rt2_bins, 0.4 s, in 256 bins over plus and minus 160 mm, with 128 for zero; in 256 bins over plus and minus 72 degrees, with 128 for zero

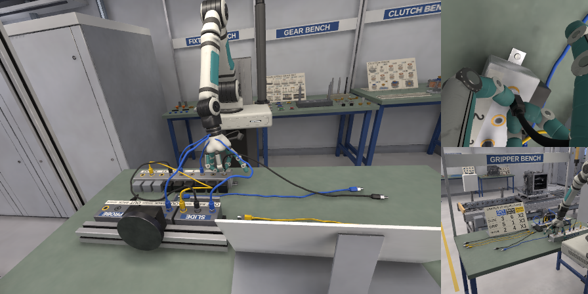R 473 -15 62, 17 13 -98, 83 -55 7, 10, tips 0 -14 132, 89 -29 145, 7 11 132, -7 9 131, -90 -30 145. Base. Camera 1152 87 473, -90 -14 -41, -10 99 -11

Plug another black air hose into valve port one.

0 128 128 125 128 128 128 255 128 128 128 128 128 128 128 128 128 128 128 128 128 128 128 128 128 128
